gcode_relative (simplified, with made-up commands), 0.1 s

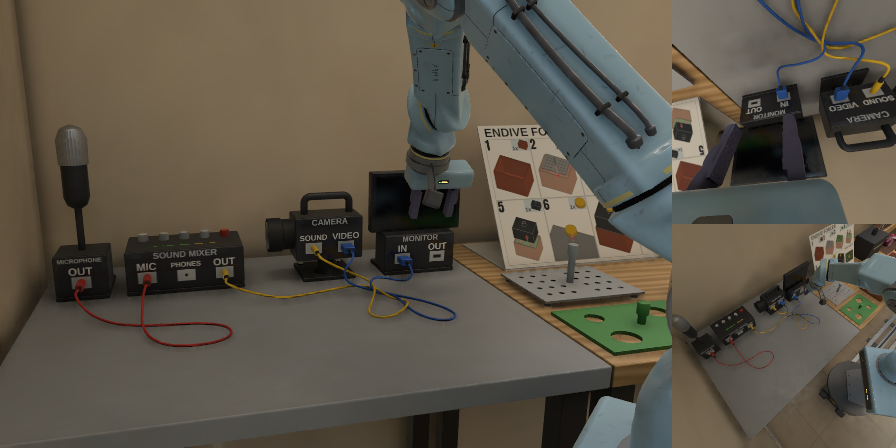R 532 -306 147, 29 -26 -92, 67 75 0, 50. Camera 62 598 372, 56 -79 -24, -82 -58 0

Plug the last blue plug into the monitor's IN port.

M2
